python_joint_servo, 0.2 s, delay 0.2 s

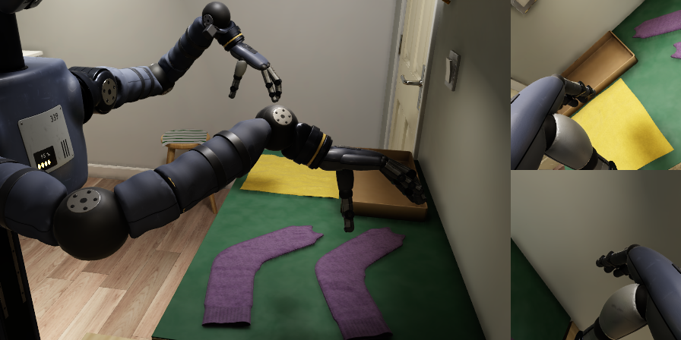R joints 82 11 -69 70 26 -64 34, 758 -13 1000, 48 -18 -86, 84 38 39, 96, tips 15 -12 123, 21 106 124, 4 106 125, -13 107 122, -28 104 102. L joints 0 81 38 118 84 -94 22, 412 441 1059, 0 0 -100, -100 0 0, 96, tips 15 12 123, 21 -106 124, 4 -106 125, -13 -107 122, -28 -104 102. Torso joints 597. Base. Camera 738 -728 1360, -24 89 -39, 96 27 1
right.servo_j([1.425, 0.192, -1.208, 1.223, 0.449, -1.117, 0.590])
right.gripper.move(0.096)
right.move_thumb(0.015, -0.012, 0.123)
right.move_index(0.021, 0.106, 0.124)
right.move_middle(0.004, 0.106, 0.125)
right.move_ring(-0.013, 0.107, 0.122)
right.move_little(-0.028, 0.104, 0.102)
left.servo_j([0.005, 1.416, 0.670, 2.052, 1.471, -1.649, 0.382])
left.gripper.move(0.096)
left.move_thumb(0.015, 0.012, 0.123)
left.move_index(0.021, -0.106, 0.124)
left.move_middle(0.004, -0.106, 0.125)
left.move_ring(-0.013, -0.107, 0.122)
left.move_little(-0.028, -0.104, 0.102)
torso.move(0.597)
base.move(0.000, 0.000, 0.000)

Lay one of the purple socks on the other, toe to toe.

right.servo_j([1.400, 0.159, -1.139, 1.109, 0.639, -1.353, 0.798])
